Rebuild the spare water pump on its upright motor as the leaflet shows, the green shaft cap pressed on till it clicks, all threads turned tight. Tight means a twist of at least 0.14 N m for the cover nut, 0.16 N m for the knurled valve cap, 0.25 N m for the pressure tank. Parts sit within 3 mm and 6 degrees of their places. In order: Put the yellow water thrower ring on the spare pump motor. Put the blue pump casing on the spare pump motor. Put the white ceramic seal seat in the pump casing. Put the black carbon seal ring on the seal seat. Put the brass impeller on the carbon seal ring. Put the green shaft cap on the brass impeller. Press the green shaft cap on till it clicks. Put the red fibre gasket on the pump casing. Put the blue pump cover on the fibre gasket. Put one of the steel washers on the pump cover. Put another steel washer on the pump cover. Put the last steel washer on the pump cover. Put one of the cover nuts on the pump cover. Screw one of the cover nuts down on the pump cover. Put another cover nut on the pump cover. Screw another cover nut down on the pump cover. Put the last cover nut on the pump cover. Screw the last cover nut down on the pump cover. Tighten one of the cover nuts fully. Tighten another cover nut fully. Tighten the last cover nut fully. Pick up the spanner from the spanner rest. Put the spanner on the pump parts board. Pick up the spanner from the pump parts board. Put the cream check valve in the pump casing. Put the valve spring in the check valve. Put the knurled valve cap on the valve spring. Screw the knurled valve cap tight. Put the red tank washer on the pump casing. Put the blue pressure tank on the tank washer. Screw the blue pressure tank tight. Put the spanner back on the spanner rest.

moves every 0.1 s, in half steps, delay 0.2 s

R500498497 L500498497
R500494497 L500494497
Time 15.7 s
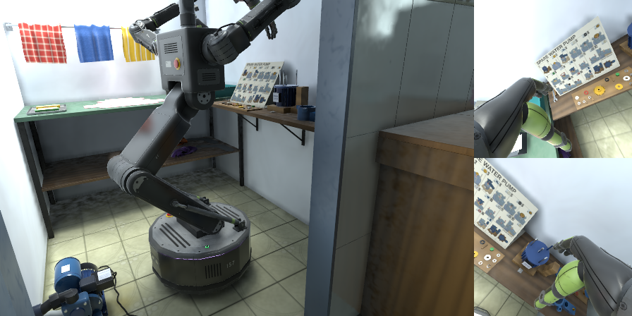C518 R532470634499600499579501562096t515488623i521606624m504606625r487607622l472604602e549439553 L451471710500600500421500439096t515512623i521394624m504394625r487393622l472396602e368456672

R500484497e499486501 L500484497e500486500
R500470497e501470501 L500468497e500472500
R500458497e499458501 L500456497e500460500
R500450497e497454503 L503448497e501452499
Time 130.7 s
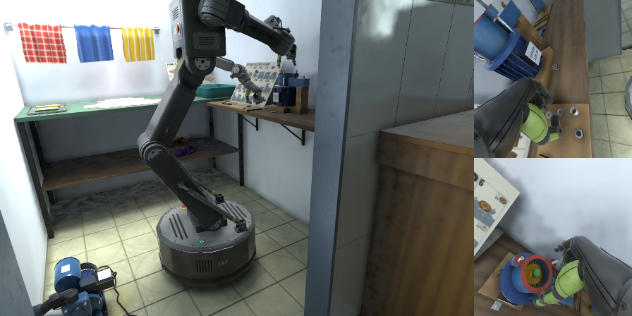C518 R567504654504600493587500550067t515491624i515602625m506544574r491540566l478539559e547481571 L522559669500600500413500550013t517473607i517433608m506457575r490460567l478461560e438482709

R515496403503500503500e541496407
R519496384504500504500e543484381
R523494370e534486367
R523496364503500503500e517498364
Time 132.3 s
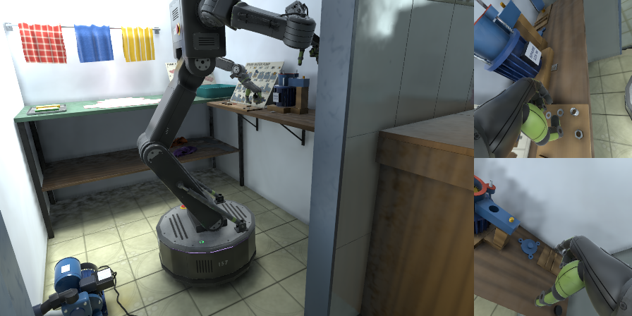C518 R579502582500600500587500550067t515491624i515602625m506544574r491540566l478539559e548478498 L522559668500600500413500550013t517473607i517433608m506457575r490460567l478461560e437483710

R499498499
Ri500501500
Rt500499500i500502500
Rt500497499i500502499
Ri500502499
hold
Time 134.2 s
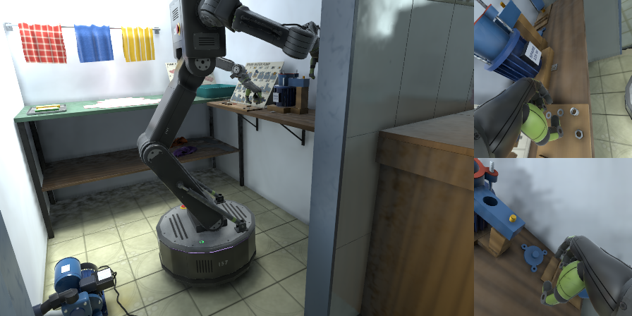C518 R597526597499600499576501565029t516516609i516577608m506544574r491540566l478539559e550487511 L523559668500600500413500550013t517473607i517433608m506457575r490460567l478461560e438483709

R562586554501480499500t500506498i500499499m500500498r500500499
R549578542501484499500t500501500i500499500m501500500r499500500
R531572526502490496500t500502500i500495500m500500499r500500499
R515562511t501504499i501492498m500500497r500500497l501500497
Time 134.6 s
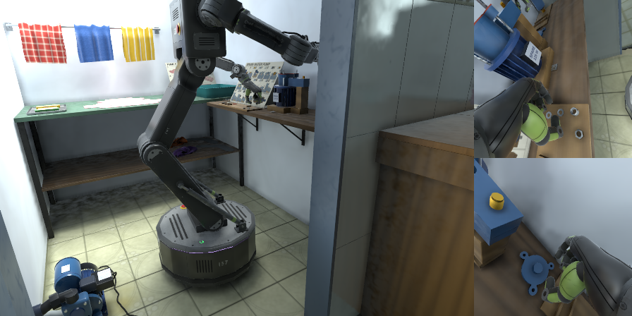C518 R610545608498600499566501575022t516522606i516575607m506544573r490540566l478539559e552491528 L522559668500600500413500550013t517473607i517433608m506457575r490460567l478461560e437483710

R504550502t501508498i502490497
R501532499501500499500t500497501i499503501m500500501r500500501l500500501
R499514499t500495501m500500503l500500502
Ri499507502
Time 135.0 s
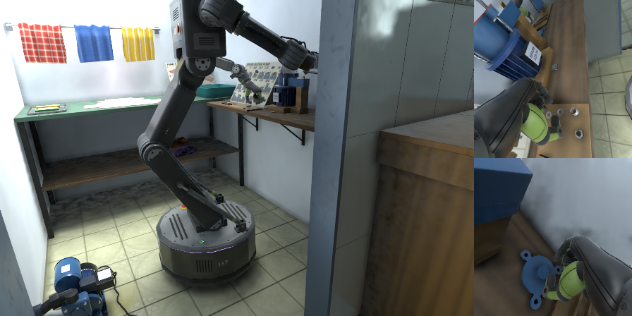C518 R612556610500600500564500577014t517526605i518567605m506544571r490540563l479539557e550495534 L522559668500600500413500550013t517473607i517433608m506457575r490460567l478461560e437483710

Rl500500501
Rt500499500
R499508496
R497524497
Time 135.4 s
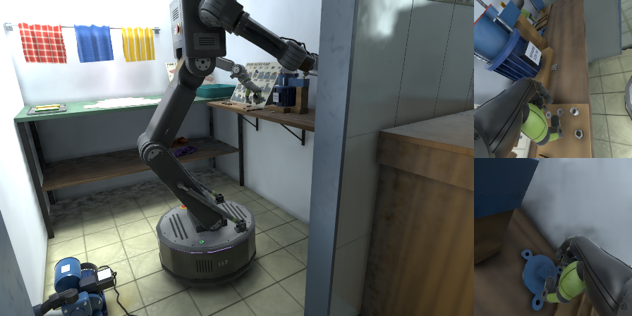C518 R612556610500600500564500577023t517520606i517574607m506544574r490540566l479539559e550495534 L522559668500600500413500550013t517473607i517433608m506457575r490460567l478461560e437483710

R496534498
R497534497
R499528496e498502513
R497520497
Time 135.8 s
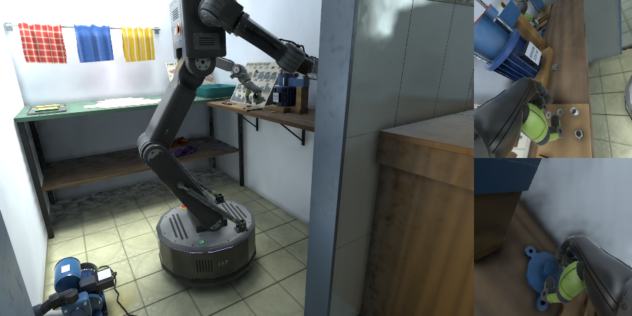C518 R612563610500600500564500577024t517520606i517574607m506544574r490540566l478539559e548497536 L522559668500600500413500550013t517473607i517433608m506457575r490460567l478461560e437483710

R499508499
hold
hold
Rt500505500i500495500
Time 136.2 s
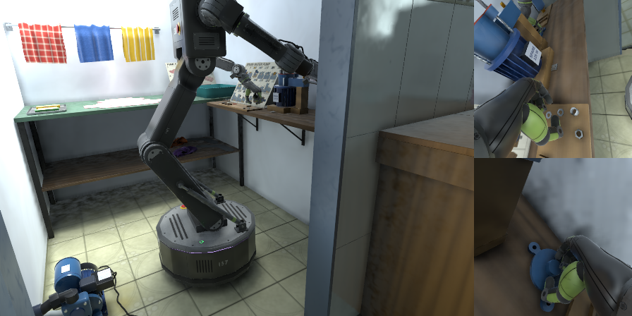C518 R612566610500600500564500577024t517520606i517573607m506544574r490540566l478539559e548497537 L522559668500600500413500550013t517473607i517433608m506457575r490460567l478461560e437483709

hold
hold
Rt500503500i500495500
R499498499
Rt500497500i501495500
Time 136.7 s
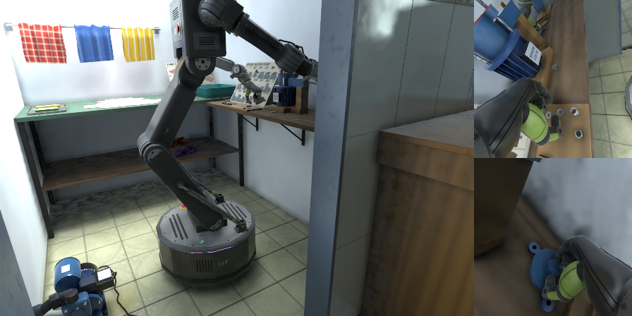C518 R612566610500600500564500576016t517525606i517568607m506544574r490540566l478539559e548497537 L522559668500600500413500550013t517473607i517433608m506457575r490460567l478461560e437483709

Rt500499500i500499500
Rt501504498i501496498m500500498r500501498l501500498
Rt501509497i501493496m500500497r500500497
Rt501509497i501492496m500500497l501500497
Rt501509497i502490496m500500497r500500497l501500497
Rm500500497r500500497
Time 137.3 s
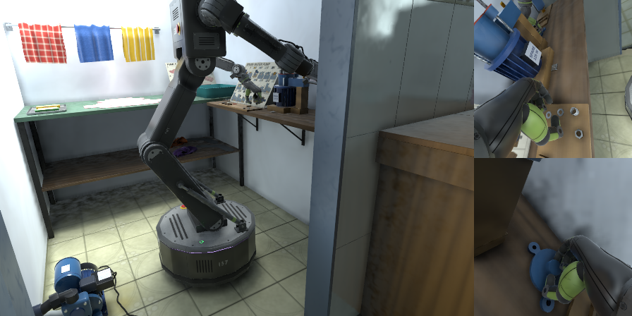C518 R612566610500600500564500576014t517526606i518566607m506544572r490540564l479539558e548497537 L522559668500600500413500550013t517473607i517433608m506457575r490460567l478461560e437483709

Rm500500497r500500497l500500498
Rt500507498i501491497m500500497r500500497l500500498
Rm500500497l500500498
R499496499t500507497m500500497r500501497l500501498
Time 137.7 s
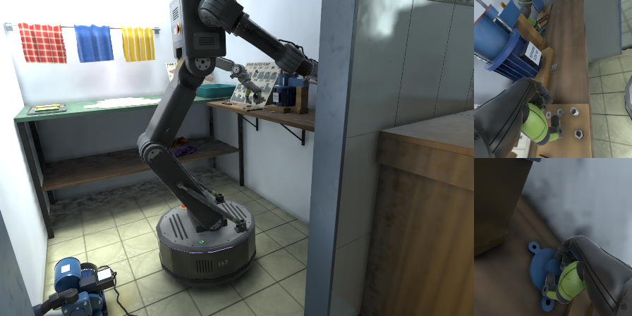C518 R612566610500600500564500576014t518526607i518566608m506544568r491540561l479539555e548497537 L522559668500600500413500550013t517473607i517433608m506457575r490460567l478461560e437483709

R499490499t500508497i501490496m500500497l500501498
R499476499i502490495
R499458499t500508496m500501498r499501499l500501499
R497442497
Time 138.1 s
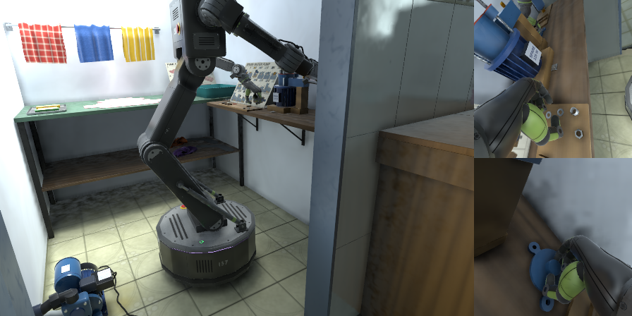C518 R612565610500600500564500577014t517526607i517565608m506544565r491541558l479540552e548497536 L522559669500600500413500550013t517473607i517433608m506457575r490460567l478461560e437483709

R497426494
R496410496r500501499l500501499
R495392494
R493378495
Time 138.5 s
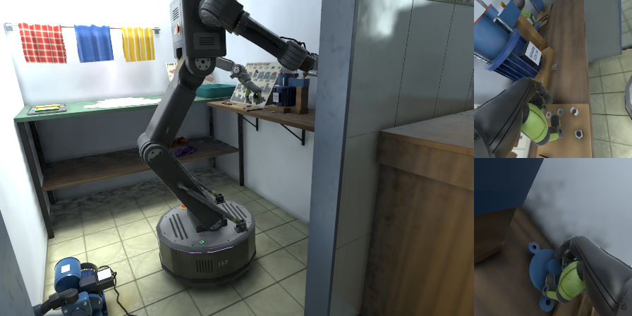C518 R611552610500600500564500576014t517526607i518566608m506545563r490541557l478541551e551493530 L522559668500600500413500550013t517473607i517433608m506457575r490460567l478461560e437482709

R489368497e524448481
R480366499e524444484
R463372506
R447384515
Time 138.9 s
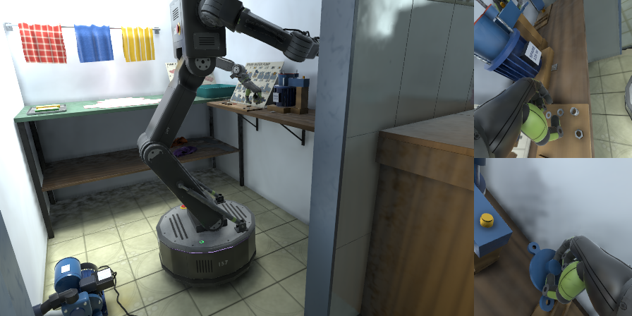C518 R610527609501600500564499576014t517526607i518566608m506545563r490542556l478542551e555483525 L522559668500600500413500550013t517473607i517433608m506457575r490460567l478461560e437482709

R436406530
R431430543
R433460557
R441480563
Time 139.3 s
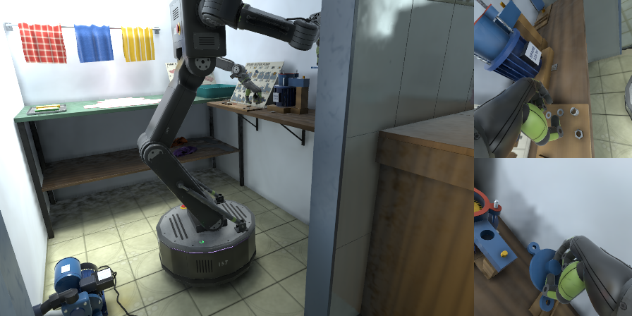C518 R597504615501600500564499577014t517526607i518566608m506545563r490542556l478542551e558476527 L522559668500600500413500550013t517473607i517433608m506457575r490460567l478461560e437482709

R445494568
R447500569
R447502569e497496562
R447500569
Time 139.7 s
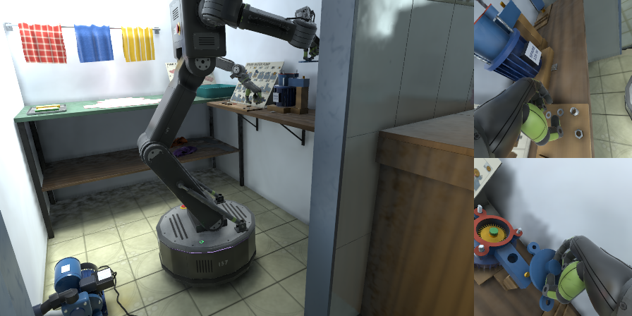C518 R586502628500600500564500577014t517526607i518566608m506545563r490542556l478542551e558476539 L522559669500600500413500550013t517473607i517433608m506457575r490460567l478461560e437483709

R448500568
R447502566
R448500565
R456502558
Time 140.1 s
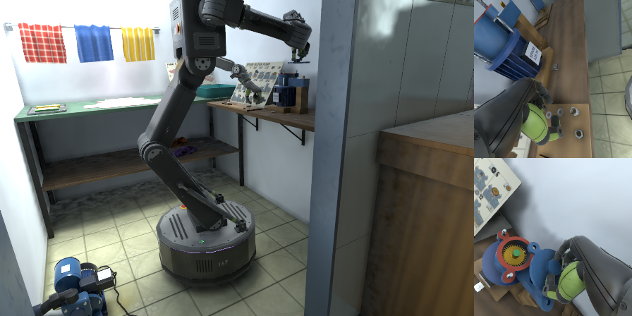C518 R575503644500600500564500577014t517526607i518566608m506545563r490542556l478542551e556476553 L522559669500600500413500550013t517473607i517433608m506457575r490460567l478461560e437482709

R471514537
R486524515
R496516501
hold
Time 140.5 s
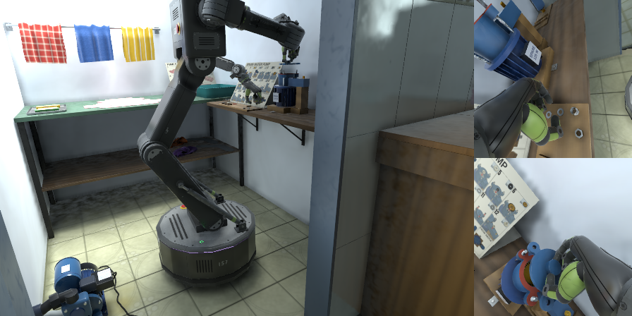C518 R567506655500600500564500577014t517526607i518566608m506545563r490542556l478542551e553477561 L522559669500600500413500550013t517473607i517433608m506457575r490460567l478461560e437483709

R497496497
hold
hold
R497498497
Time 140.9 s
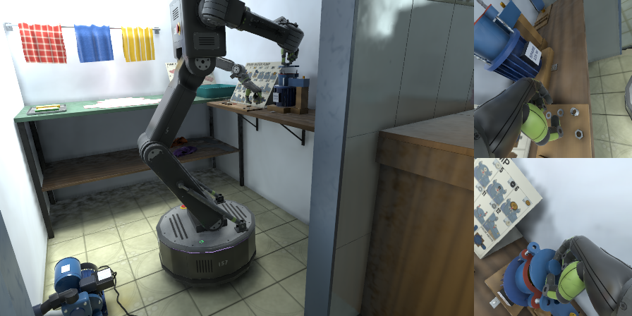C518 R567507655500600500564500577014t517526607i518566608m506545563r490542556l478542551e553477561 L522559668500600500413500550013t517473607i517433608m506457575r490460567l478461560e437483709

R497506497501500499500
R496512496503498497500
R497508497
hold
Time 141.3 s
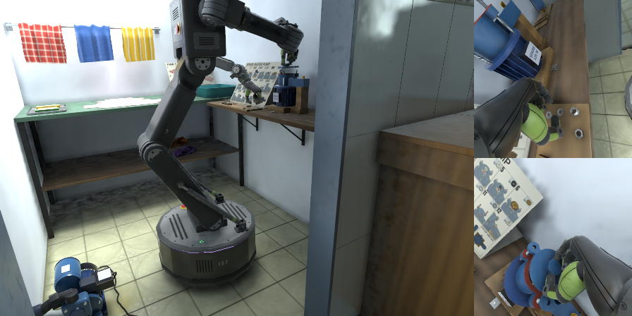C518 R567509655501600501564499577014t517526607i518566608m506545563r490542556l478542551e553479561 L522559669500600500413500550013t517473607i517433608m506457575r490460567l478461560e437483709

hold
hold
R499500496501500499500
R502502496
R502502496503500500500
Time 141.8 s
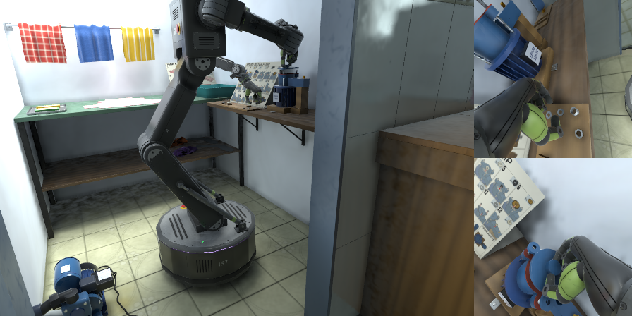C518 R567509655501600502563498577014t517526607i518566608m506545563r490542556l478542551e553479560 L522559669500600500413500550013t517473607i517433608m506457575r490460567l478461560e437483709

hold
R497498500
R496500498
hold
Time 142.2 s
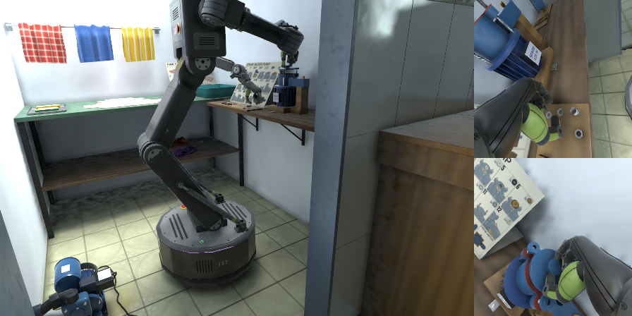C518 R567510655501600503564497577014t517526607i518566608m506545563r490542556l478542551e553480560 L522559668500600500413500550013t517473607i517433608m506457575r490460567l478461560e437483709

R497500494
R500498494
R502500496
hold
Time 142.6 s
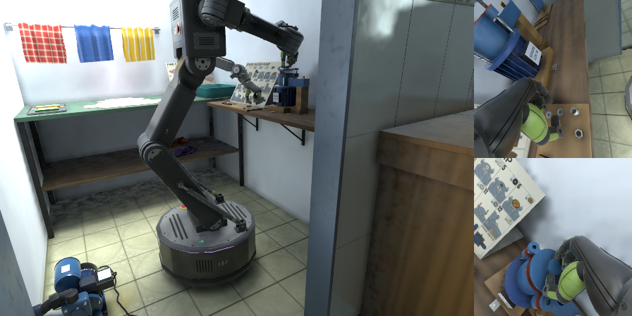C518 R567511655501600503563497577014t517526607i518566608m506545563r490542556l478542551e552480559 L522559669500600500413500550013t517473607i517433608m506457575r490460567l478461560e437483709

R499500499
R499504499
R497508497
R497508497
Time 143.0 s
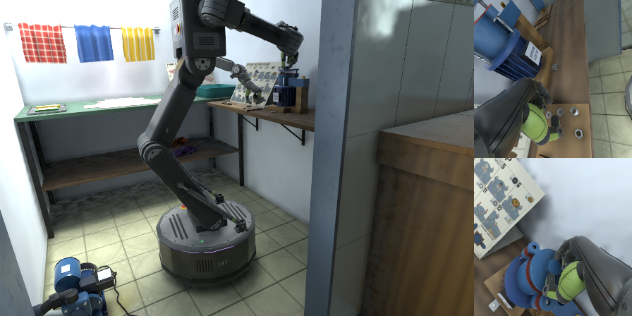C518 R567512655501600503563497577014t517526607i518566608m506545563r490542556l478542551e552481559 L522559669500600500413500550013t517473607i517433608m506457575r490460567l478461560e437483709

R499508499
R499510499
R497508497
R497504497
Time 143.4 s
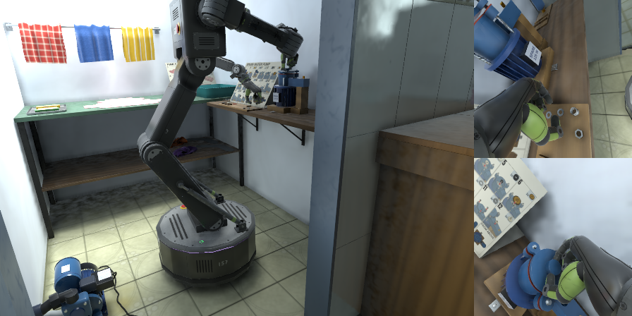C518 R567515655501600503563497577014t517526607i518566608m506545563r490542556l478542551e552482559 L522559668500600500413500550013t517473607i517433608m506457575r490460567l478461560e437483709

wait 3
Rt500504499i501495498
Rt500501500i500499500
Rt500498500i500502500
Rt499495501i499504500
Rt499493500i499507499m500499503r500499502l500499501
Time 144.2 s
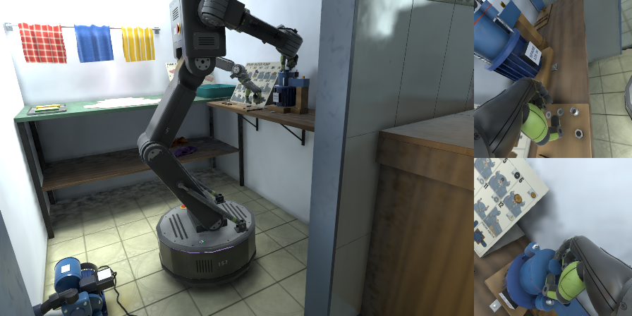C518 R567515655501600503563497577015t517526607i518567609m506545563r490542556l478542551e552483559 L522559669500600500413500550013t517473607i517433608m506457575r490460567l478461560e437483709

Rm500500506r500497503l501497503
Ri500503499m500500506r500499506l501498505
Rt500498499m500500506r500499504
R499486496m500499505r500500503l500500502e504488502
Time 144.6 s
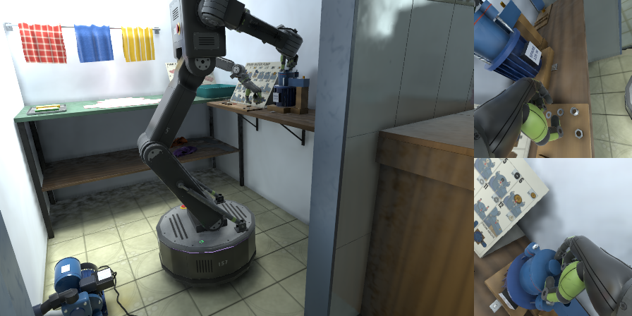C518 R567515655501600503563497577024t517520607i517573608m506544568r490540559l479539554e552483559 L522559669500600500413500550013t517473607i517433608m506457575r490460567l478461560e437483709

R499464496m500499504r500500502l500500503e508476503
R500444492t500501500m500500503r500500502
R501434483r500500502l500500503
R505444458500504500500r500500502
